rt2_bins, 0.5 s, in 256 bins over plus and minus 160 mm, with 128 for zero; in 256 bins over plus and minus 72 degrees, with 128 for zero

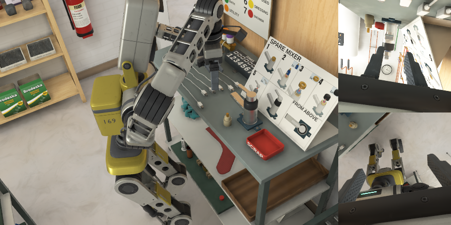R 300 -162 460, 0 0 -100, 0 -100 0, 110. L 383 315 102, 39 -86 -32, 92 39 7, 36. Base. Camera 203 -975 1085, -4 73 -68, 99 -5 -12

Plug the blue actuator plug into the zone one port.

0 128 128 128 128 128 128 0 124 140 105 142 140 135 172 128 128 128
